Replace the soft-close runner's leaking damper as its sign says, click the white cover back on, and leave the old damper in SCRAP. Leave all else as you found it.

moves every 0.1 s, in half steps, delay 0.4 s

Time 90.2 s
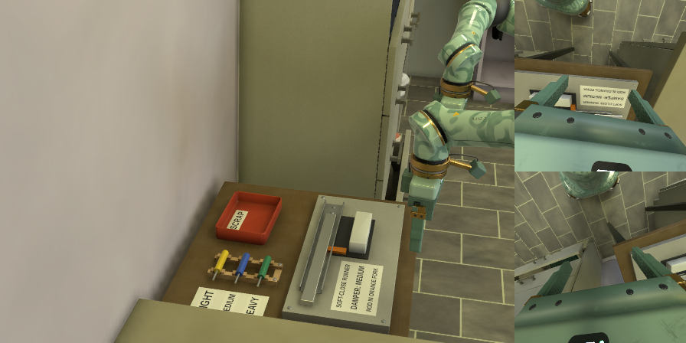C528 R609712688501600500466500406110e640649753 L578711594500600500466500406110e630637546

hold
L500498500 B501502495
B504506482
R500500500 L500500500 B507512465
B510517450
B513520439
B514521433
B514521433
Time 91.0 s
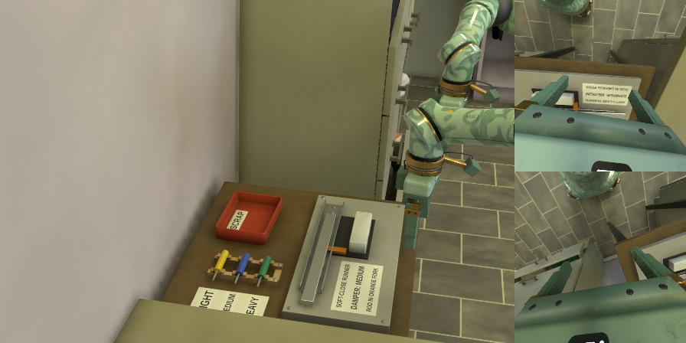C528 R609712691501600500463500407110e641649754 L575711597500600500462500407110e626637547

B513520439
B510517450
B507512465
B504506482
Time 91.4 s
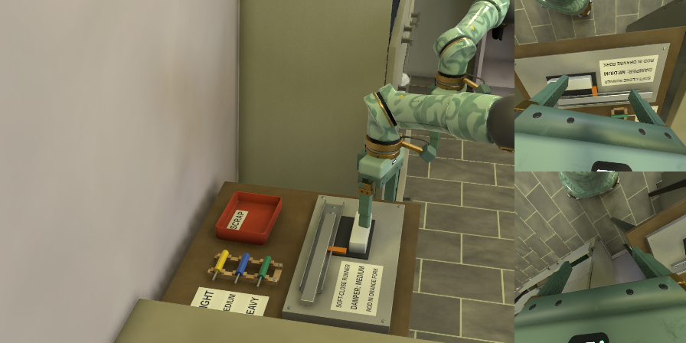C528 R609712702501600500446500416110e651649758 L558711616500600500446500416110e602637557

hold
R503498499
hold
hold
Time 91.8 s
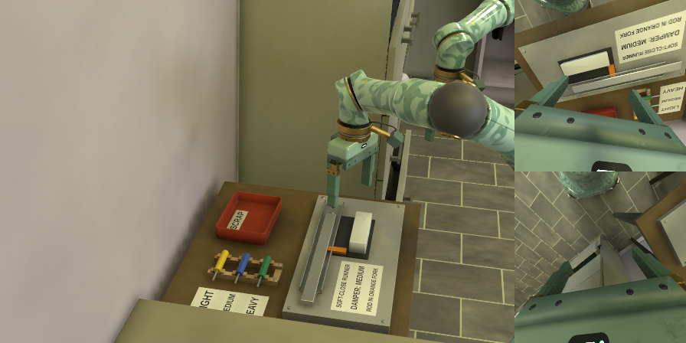C528 R610712710501600500436500423110e661649760 L548711631500600500435500424110e581637569

hold
L503502502500508500460
L509508505500516500460
L514518508500530500460
